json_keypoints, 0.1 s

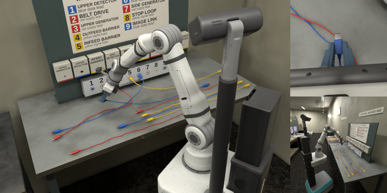R 645 -24 95, 45 22 -87, 43 -90 -1, 15. Base. Camera -336 871 936, 52 -66 -54, -81 -59 -6
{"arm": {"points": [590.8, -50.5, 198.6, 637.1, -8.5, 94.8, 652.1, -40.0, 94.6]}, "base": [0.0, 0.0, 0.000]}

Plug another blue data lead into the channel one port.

{"arm": {"points": [604.7, -46.8, 204.1, 659.9, -20.9, 100.3, 665.2, -40.1, 100.2]}, "base": [-0.1, 0.0, 0.000]}
